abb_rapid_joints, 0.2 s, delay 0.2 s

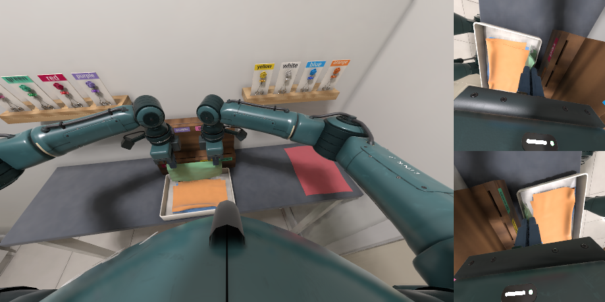R joints 75 7 -83 83 75 -93 -22, 445 40 118, 0 0 -100, -99 -12 0, 3. L joints 72 47 -78 111 78 -92 -20, 423 184 129, 1 -1 -100, 99 14 1, 2. Torso joints 377. Base. Head 0 48. Camera 108 0 543, 67 0 -74, 0 -100 0
T_ROB_R: MoveAbsJ [75.2,6.7,-83.2,83.3,74.9,-93.1,-21.6], vmax, fine, tool0;
T_ROB_R: g_MoveTo 2.8;
T_ROB_L: MoveAbsJ [71.6,47.2,-77.8,111.3,77.7,-92.3,-19.7], vmax, fine, tool0;
T_ROB_L: g_MoveTo 1.9;
Set_torso [377.0];
Set_base [0.0,0.0,0.0];
Set_head [0.0,47.9];

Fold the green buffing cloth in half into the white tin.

T_ROB_R: MoveAbsJ [75.2,6.7,-83.3,83.3,74.8,-93.0,-21.9], vmax, fine, tool0;
T_ROB_R: g_MoveTo 0.0;
T_ROB_L: MoveAbsJ [71.5,47.2,-77.8,111.3,77.6,-92.2,-19.4], vmax, fine, tool0;
T_ROB_L: g_MoveTo 0.0;
Set_base [0.0,-0.1,0.0];
Set_head [0.0,47.7];
